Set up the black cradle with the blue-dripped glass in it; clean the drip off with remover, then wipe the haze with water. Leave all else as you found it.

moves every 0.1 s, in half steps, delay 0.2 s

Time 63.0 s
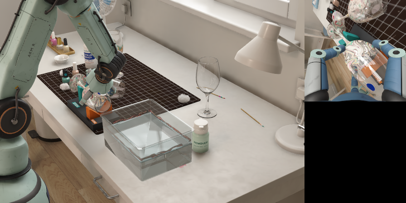C528 R442695648463569562538573443084t500463645i550526647m450526647e432579576

Rt500485500i504503500m497504500
Rt500494500i495498500m505498500
hold
hold
hold
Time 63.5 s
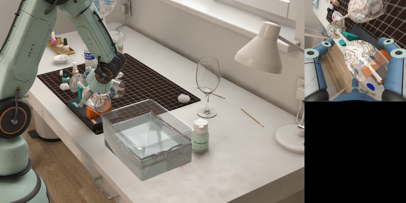C528 R442695648463569562538573443118t500435647i559534647m441534647e432579576

R503488496
R505472493
R507452487
R511434483
R514422476500502500500
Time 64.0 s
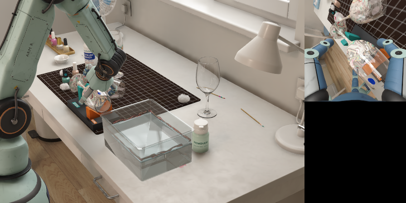C528 R443691647463569562538573443116t500434647i557533647m443533647e430577574

R519420464499502498500t500505500i495497500m505497500
R530442440496502493500t500511500i490494500m511494500
R543468417495504491500i490494500
R551482407495506491500t500508500i490494500m511494500
R559486408494506490500t500505500i490494500m511494500
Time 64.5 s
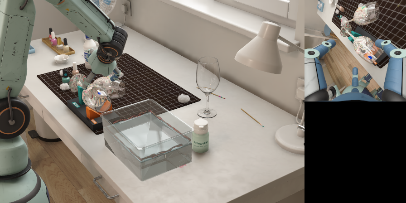C528 R449673635467571562539570441101t500441647i551530647m449529647e417570561

R566490413492506490500t500504500i490494500m510494500
R573494421492504490500t500505500i490494500m510494500
R580498426495504491500t500507500i490494500m510494500
R586500429495504491500t500511500i490494500m509495500
R589504434493504492500t500512500i495498500m505498500
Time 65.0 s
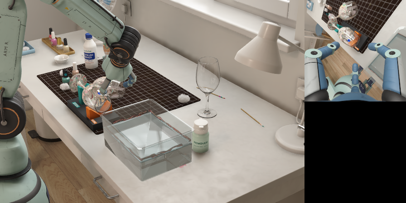C528 R467670612476576560542564436073t500450647i537521647m464521647e414569557

R591506438495506491500t500512500i496498500m503498500
R594508443495506491500t500504499i494497498m506496498
R596508446494504490500t500512496i481489493m518489493
R599512452494504490500t500505499i495497499m505497499
R602514457494506490500t500513497i489493496m511494496
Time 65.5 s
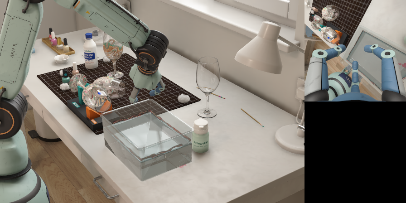C528 R492671595485580558543558431049t500464646i527516646m473515646e426572557

R604518465494506490500t500497502i510506504m490506504
R604520474494506490500i509505503
R608524484496506489500
R604526490496506489500
R596532495496506489500
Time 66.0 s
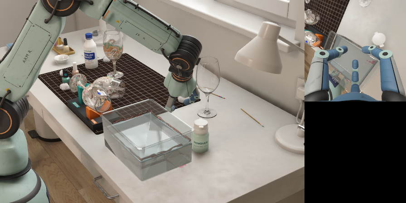C528 R520675585494584554545551426044t500469646i526515646m474515646e444581555

R580538496497506490500
R547540499497504495500
R517538502498502497500
R502524503
hold
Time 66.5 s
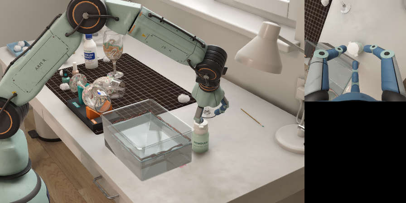C528 R539684583502586551545545423049t500467646i528516647m472516647e459592554

hold
hold
R502516499502498499500
R502534499
R503546501502498499500
R501548506
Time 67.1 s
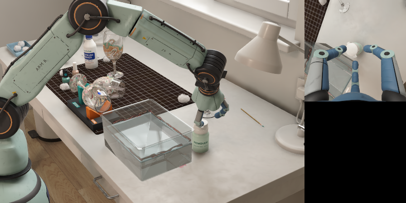C528 R539687583503585552546545423049t500467646i528516647m472516647e460593554

R502532515
R501512522496500500500
R502502520488500500500
R501502511482500501500
R500502504487500501500
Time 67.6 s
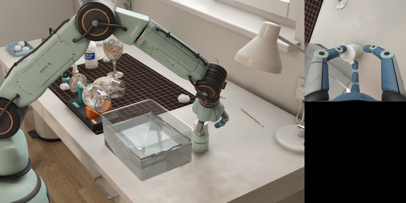C528 R540696586502586552547545424049t500467646i528516647m472516647e464597555

R500502500
hold
hold
hold
hold
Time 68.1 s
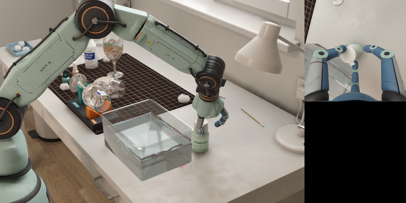C528 R540696587502590544547538420050t500467646i528516647m472516647e463597557

R500506500
hold
R500504500498500501500t500501501
R500502500487500501500t500502501
R499500503473500501500t500501500i499500500m501500500
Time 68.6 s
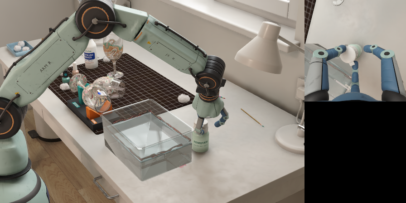C528 R540696587502590544547538420050t500466646i528516647m472516647e463597557

R500500504469502501500t500505498i494497498m506497498
R500502504469502501500t500510497i489494496m512493496
R499504503469500501500t500514496i485491494m516491494
R501506502469500501500t500514496i486492494m515490493
R503508501478500501500t500512498i493496498m510493496
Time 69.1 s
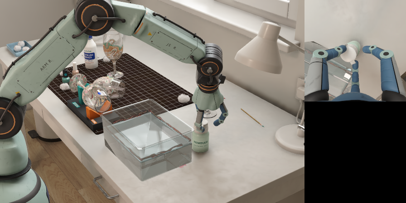C528 R540695588501597526546523414043t500467646i523514645m475515646e461596562

Rt500508499i501500502m505494498
Rt500505500i507504504m501495500
Rt500503500i508504504m498496500
R503500501500500500500t500503500i507504502m498498500
R503496505503500498500t500502500i506503501m496498500
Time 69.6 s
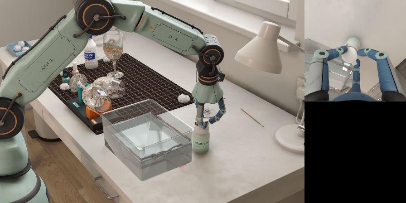C528 R540694588500599513546512412031t500469645i515508643m482515645e461597565

R503492510507500496500t500499500i507504501m494501501
R501480522505500497500t500496501i508505502m492502502
R502470536
R503468546
R503474546
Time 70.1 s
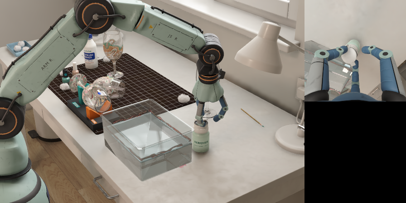C528 R540691590501599517546515412043t500469646i525514646m475515646e460596565

R503482542
R503490535
R500496521
hold
R500500500
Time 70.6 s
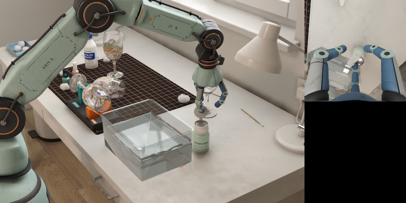C528 R541685602501599517546514412050t500467647i528517647m471516647e460597569

hold
R501498497
R498490485
R497480470
R489466456
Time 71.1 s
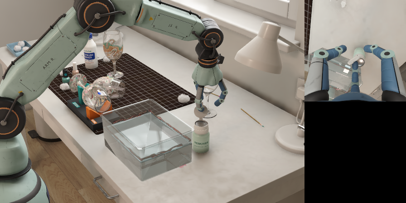C528 R541685603501599517546515412050t500467647i528517647m471516647e460597569

R476456456t500498500i502501500m498501500
R443466484501502497500
R414484518
R398492534499500498500
R398496539499500498500
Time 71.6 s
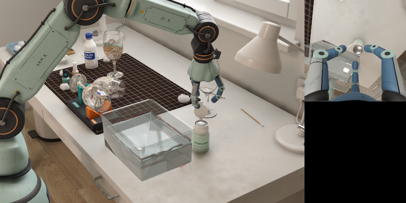C528 R535677594502598518546515412052t500466647i530517647m470517647e452588565

R401500548501502497500
R410504561501502497500
R425510576501502497500
R440516586
R457522595501502497500
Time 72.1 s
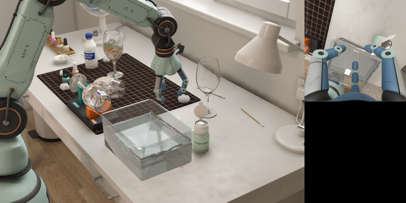C528 R508676607506598518545513412054t500465647i530518647m470517647e432576565

R472526602
R492528605501500497500
R510530604503500496500
R528532599503502496500
R543534590502502495500
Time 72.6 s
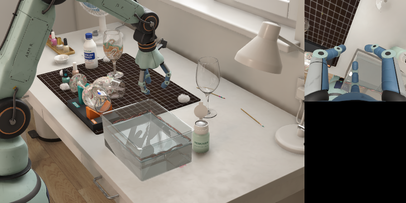C528 R497682633509598517544511411054t500465647i530518647m469517647e432578574

R560534583
R571532575503502496500
R579532568503502496500
R580532565
R570540555503500496500
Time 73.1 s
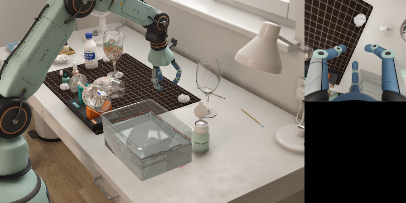C528 R509691657512598517543511410054t500465647i530518647m469517647e445594590

R556548542
R534546524501502497500
R515538510
R505522502501500497500
R502510499
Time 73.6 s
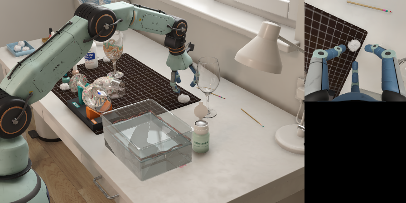C528 R525702671514598518542510410054t500465647i530518647m469517647e456616601

hold
hold
hold
R499514498t500501500i499499500m501500500
R496532497
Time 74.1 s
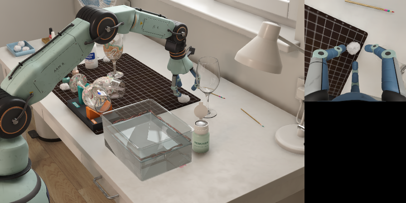C528 R525705671515597518542510410054t500465647i530518647m469517647e456617602

R497548499
R500554500
R501548502
R501534502
R502526503t500505500i495498500m502499501
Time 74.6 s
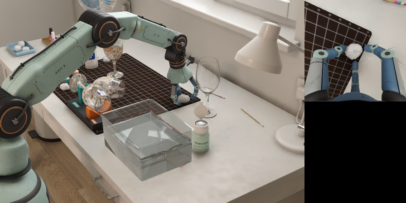C528 R525716671515597518542510410051t500466647i529517647m472516646e458621603

R502522503
Rt500505500i495497500m499501504
Rt500505500i495497500m497502504
Rt500505500m497502505
Rt500505500i495497500m497502505
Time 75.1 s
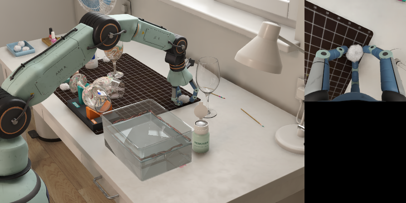C528 R525718671514597517542510410036t500471647i525515647m482511642e458623604

Rt500505500i495497500
Rt500506500i495497500m497502505
Rt500506499i495497499m497502504
Rt500506499i494497499m497501504
Rt500506500i495497500m498501504
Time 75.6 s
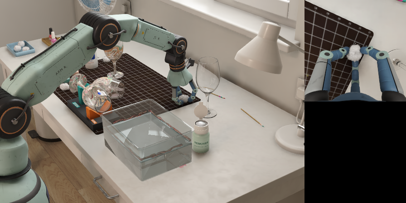C528 R525718671515597518542510410025t500477647i519511647m486508643e458622604

Rt500506500i495497500
Rt500506500i495497500m498501504
Rt500507499i494496499m499500503
Rt500508499i494496499m500500503
Rt500508499i493496499m500500502
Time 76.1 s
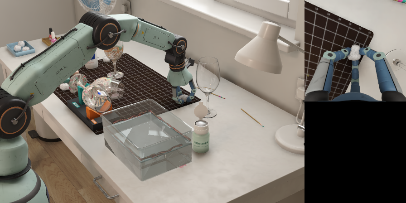C528 R525717671515597519542511410016t500482648i514509648m489506644e458622604

Rt500508499i493496499m501500502
Rt500508499i493496499m502499502
Rt500504498i492495498
Ri491495498m503499501
Rt500507497i492496496m502499499
